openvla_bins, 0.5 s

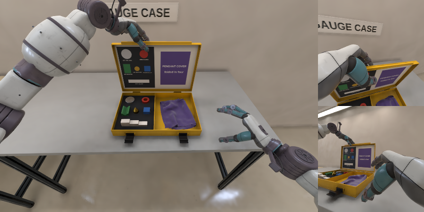R 283 84 604, -68 5 73, -1 -100 7, 111, tips 21 -8 153, 30 123 155, 5 123 154. L -64 -295 658, 64 52 56, 2 72 -69, 42, tips 21 -27 153, 30 -90 155, 6 -90 155. Base. Head 0 45. Camera 592, 0 -71 -70

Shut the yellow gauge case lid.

128 128 128 128 128 128 237 128 128 128 128 128 128 128 128 128 129 196 79 174 128 128 89 128 128 128 128 127 128 128 128 128 128 128 128 128 128
